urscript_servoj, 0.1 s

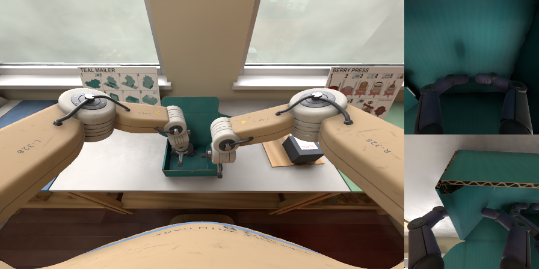R joints 82 -2 -112 92 -70 -36 93, 406 -59 841, 44 1 -90, -2 100 0, 41, tips 0 -33 131, 0 25 130. L joints 82 -2 -118 70 -58 -10 74, 431 86 797, 19 0 -98, 0 100 0, 10, tips 0 14 125, 0 -13 126. Torso joints 540. Base. Head 0 52. Camera 92 1 1403, 62 0 -79, 0 -100 0
servoj([1.4225, -0.0333, -1.9489, 1.6016, -1.2262, -0.6347, 1.6259]) # right
rq_move(171) # right
set_thumb([0.000, -0.033, 0.131]) # right
set_index([0.000, 0.025, 0.130]) # right
servoj([1.4262, -0.0266, -2.0546, 1.2238, -1.0169, -0.1743, 1.2911]) # left
rq_move(234) # left
set_thumb([0.000, 0.014, 0.125]) # left
set_index([0.000, -0.013, 0.126]) # left
set_torso([0.540])
set_base([0.000, 0.000, 0.0000])
set_head([0.0009, 0.9008])

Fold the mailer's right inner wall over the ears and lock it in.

servoj([1.3827, -0.0327, -1.9847, 1.5790, -1.1795, -0.6903, 1.6067]) # right
rq_move(186) # right
set_thumb([0.000, -0.029, 0.129]) # right
set_index([0.000, 0.021, 0.129]) # right
servoj([1.4080, -0.0296, -2.0656, 1.2084, -1.0005, -0.1784, 1.2820]) # left
rq_move(222) # left
set_thumb([0.000, 0.017, 0.129]) # left
set_index([0.000, -0.016, 0.130]) # left
set_base([0.000, 0.000, 0.0001])
set_head([0.0036, 0.8992])
